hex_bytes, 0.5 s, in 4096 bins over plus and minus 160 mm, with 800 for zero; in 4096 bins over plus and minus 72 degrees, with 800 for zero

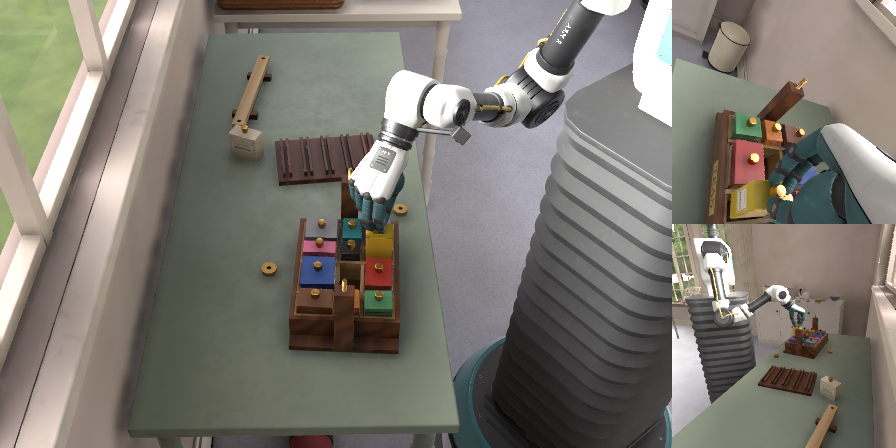R 77 888 913, -3 100 -4, -53 -5 -85, 7, tips 15 34 124, 24 57 125, 6 56 126, -10 42 58, -22 41 53. Base. Camera 1030, 0 70 71, 100 0 0

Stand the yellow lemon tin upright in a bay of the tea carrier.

8047F88997F87F67F1FFF800800800800800800800800800800800800800800800800800800
